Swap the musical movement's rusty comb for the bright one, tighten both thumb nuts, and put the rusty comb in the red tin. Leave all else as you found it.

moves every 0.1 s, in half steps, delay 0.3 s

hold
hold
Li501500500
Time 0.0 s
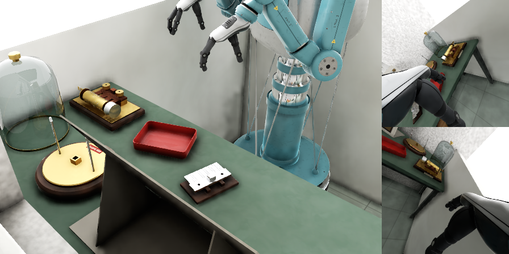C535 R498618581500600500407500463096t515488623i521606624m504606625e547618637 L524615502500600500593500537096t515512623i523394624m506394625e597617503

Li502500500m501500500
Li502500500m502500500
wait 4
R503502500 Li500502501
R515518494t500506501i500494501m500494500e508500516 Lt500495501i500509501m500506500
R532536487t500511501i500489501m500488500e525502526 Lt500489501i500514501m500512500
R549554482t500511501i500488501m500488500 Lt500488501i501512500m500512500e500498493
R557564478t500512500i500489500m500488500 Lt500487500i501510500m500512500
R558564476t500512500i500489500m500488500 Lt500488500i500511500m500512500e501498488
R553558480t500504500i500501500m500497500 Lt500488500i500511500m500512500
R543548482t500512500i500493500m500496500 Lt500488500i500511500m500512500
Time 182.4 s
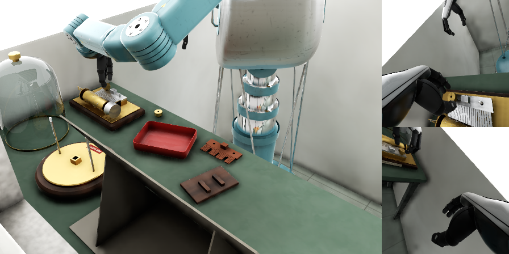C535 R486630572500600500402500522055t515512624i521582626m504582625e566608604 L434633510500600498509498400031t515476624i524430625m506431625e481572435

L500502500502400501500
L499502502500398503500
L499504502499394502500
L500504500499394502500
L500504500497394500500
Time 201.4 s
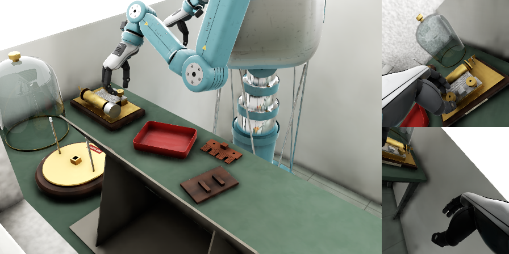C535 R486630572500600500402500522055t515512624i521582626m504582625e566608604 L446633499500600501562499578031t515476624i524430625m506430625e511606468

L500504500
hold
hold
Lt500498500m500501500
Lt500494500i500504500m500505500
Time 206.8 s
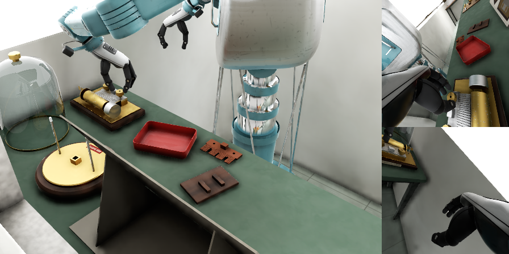C535 R486630572500600500402500522055t515512624i521582626m504582625e566608604 L446633499500600500400500495027t515475624i524433625m506433625e464562454

L500496500501394498500
L500498500502394501500
L498500499502394501500e554478428
L500500500502402501500
L500500500502410501500
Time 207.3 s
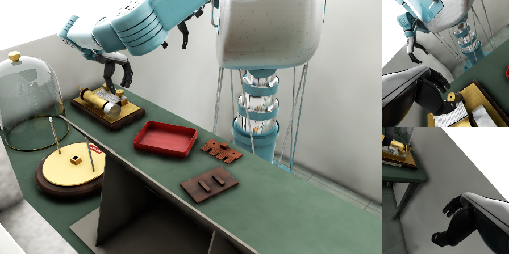C535 R486630572500600500402500522055t515512624i521582626m504582625e566608604 L446632498500600499448499415031t515477624i524430625m506430625e475563434

L502500501502416501500
L503500502502420501500e539510474
L503500502502422501500e545536484
L502500501502414501500e551558496
L499500502502404501500
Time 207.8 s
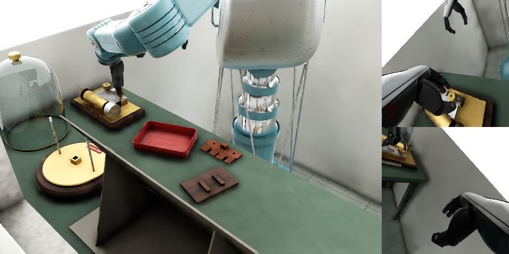C535 R486630572500600500402500522055t515512624i521582626m504582625e566608604 L446632498500600499529499404032t515477624i524430625m506430625e487558420

L497500500502396501500
L497500500499394502500
L497502500499392502500
L498504499499392502500
L500504500497392500500
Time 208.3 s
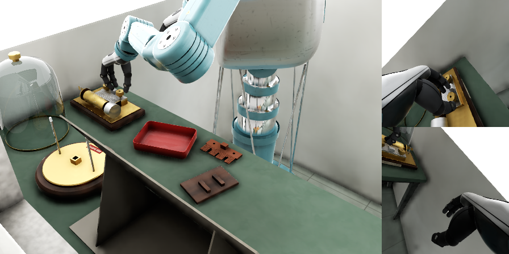C535 R486630572500600500402500522055t515512624i521582626m504582625e566608604 L447632499501600500590500457032t515477624i524430625m506430625e498572420

L502504501498394499500
L503504502498414499500e493550592
L504504501497444498500
L502500501497462500500
L496498509500470503500e533540570
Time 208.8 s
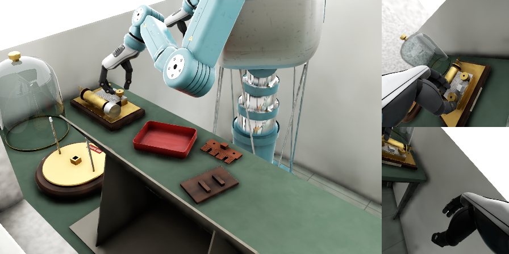C535 R486630572500600500402500522055t515512624i521582626m504582625e566608604 L446633499500600502587500549032t515477624i524430625m506430625e500594442

L496500505500470500500e578560606
L505504496498468496500e575550606
L506506495497470498500e549526584
L501514498497482500500e527512548
L500518500
